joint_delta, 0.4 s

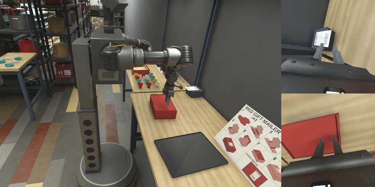R joints 95 3 -123 98 -57 1 4, 473 -54 128, 1 0 -100, 0 -100 0, 28. L joints 73 43 -113 72 1 -2 21, 723 301 117, 70 -42 -58, -65 -6 -75, 30. Torso joints 835. Base. Camera 77 -1100 787, 15 86 -48, 99 -14 6

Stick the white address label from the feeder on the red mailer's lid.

R499500499497500502498500 L488491506483517506499500
